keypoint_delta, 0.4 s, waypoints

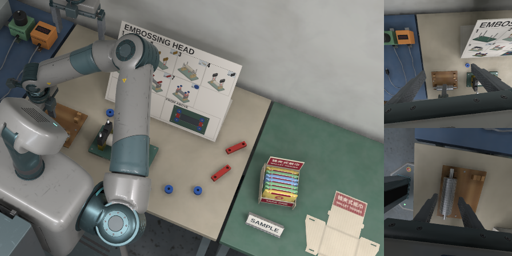R -323 1555 882, 0 100 0, 38 0 93, 58. L -215 1324 1076, 0 100 0, 96 0 -27, 128. Base. Camera 1617, 9 86 49, 99 -10 0

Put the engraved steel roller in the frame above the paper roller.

R500531501500499499500500499 L500500500 B500500500
